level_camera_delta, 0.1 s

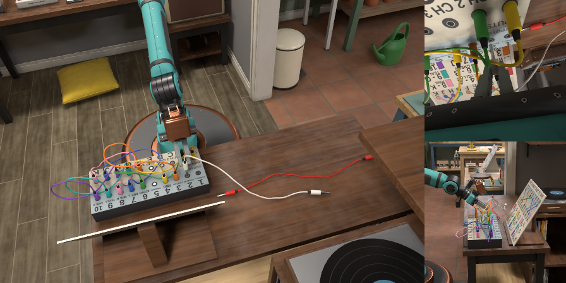R -127 817 663, 22 59 -78, 96 0 27, 12. Camera 1726, -4 74 67, 100 6 0

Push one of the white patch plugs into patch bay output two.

R500510499500500500488
